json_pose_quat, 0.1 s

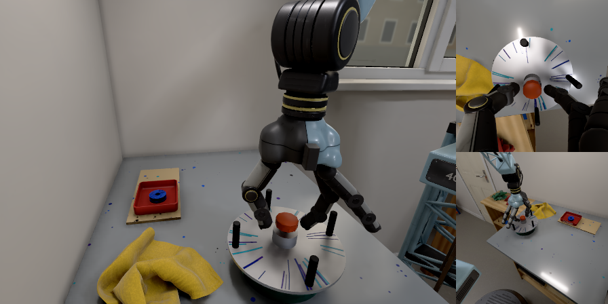R 577 -147 108, 0 0 -100, -86 50 0, 48, tips 0 -37 176, 30 125 157, 0 34 178, -30 125 157. Camera 836 87 361, -47 -79 -38, -87 50 3
{"arm": {"position": [0.577, -0.147, 0.108], "rotation": [0.000, -0.499, 0.867, 0.000], "gripper": 0.048, "thumb": [0.000, -0.037, 0.176], "index": [0.030, 0.125, 0.157], "middle": [0.000, 0.034, 0.178], "ring": [-0.030, 0.125, 0.157]}}

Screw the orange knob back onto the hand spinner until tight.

{"arm": {"rotation": [0.000, -0.496, 0.868, 0.000], "gripper": 0.046, "thumb": [0.000, -0.034, 0.176], "middle": [0.000, 0.033, 0.179], "ring": [-0.030, 0.124, 0.157]}}
